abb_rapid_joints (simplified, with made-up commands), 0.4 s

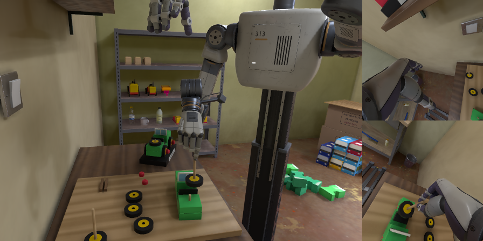R joints -1 16 -15 129 22 -83 -7, 424 -124 1024, 3 2 -100, 84 55 4, 0, tips 15 36 124, 17 54 126, 6 44 63, -10 42 56, -22 42 51. L joints 101 1 -71 70 59 -97 63, 620 -80 1386, 0 0 -100, -100 0 0, 96, tips 15 12 123, 21 -106 124, 4 -106 125, -13 -107 122, -28 -104 102. Torso joints 890. Base. Camera 1033 211 1351, -80 -51 -30, -55 84 3
T_ROB_R: MoveAbsJ [-1.4,15.8,-15.0,128.8,22.4,-83.0,-6.6], v10, fine, tool0;
T_ROB_R: g_MoveTo 0.0;
T_ROB_R: Set_thumb [15.3,36.2,124.1];
T_ROB_R: Set_index [17.4,53.7,126.0];
T_ROB_R: Set_middle [6.4,44.5,63.0];
T_ROB_R: Set_ring [-10.3,41.8,56.1];
T_ROB_R: Set_little [-21.9,41.6,51.1];
T_ROB_L: MoveAbsJ [101.0,0.6,-70.9,69.5,59.0,-96.8,62.6], v10, fine, tool0;
T_ROB_L: g_MoveTo 96.0;
T_ROB_L: Set_thumb [15.1,12.0,123.1];
T_ROB_L: Set_index [21.1,-105.7,124.2];
T_ROB_L: Set_middle [4.0,-106.2,125.3];
T_ROB_L: Set_ring [-12.5,-106.9,121.6];
T_ROB_L: Set_little [-28.1,-104.4,102.2];
Set_torso [890.1];
Set_base [0.0,0.0,0.0];

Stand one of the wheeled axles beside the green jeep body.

T_ROB_R: MoveAbsJ [-16.4,19.9,-20.0,135.9,20.2,-74.5,-10.4], v300, fine, tool0;
T_ROB_R: Set_thumb [17.3,44.7,121.6];
T_ROB_R: Set_index [17.9,45.2,122.5];
T_ROB_R: Set_middle [6.4,45.5,63.0];
T_ROB_R: Set_ring [-10.3,42.8,56.0];
T_ROB_R: Set_little [-21.5,41.6,50.9];
T_ROB_L: MoveAbsJ [101.0,0.5,-70.9,69.4,59.0,-96.8,62.6], v10, fine, tool0;
